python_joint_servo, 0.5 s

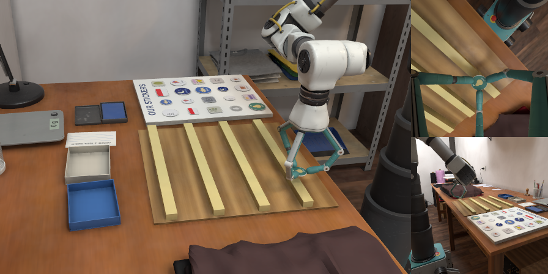R joints 39 19 -81 119 42 -103 -12, 348 54 27, 0 0 -100, -20 98 0, 28, tips 0 -20 166, 19 10 167, -18 10 167. Torso joints 412. Base. Camera 819 834 636, -26 -83 -50, -96 27 6
arm.servo_j([0.680, 0.332, -1.413, 2.083, 0.729, -1.802, -0.201])
arm.gripper.move(0.028)
arm.move_thumb(0.000, -0.020, 0.166)
arm.move_index(0.019, 0.010, 0.167)
arm.move_middle(-0.018, 0.010, 0.167)
torso.move(0.412)
base.move(0.000, 0.000, 0.000)

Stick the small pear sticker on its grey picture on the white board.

arm.servo_j([0.643, 0.676, -1.334, 2.273, 0.770, -1.709, -0.339])
arm.gripper.move(0.014)
arm.move_thumb(0.000, -0.015, 0.164)
arm.move_index(0.010, 0.005, 0.163)
arm.move_middle(-0.010, 0.006, 0.163)
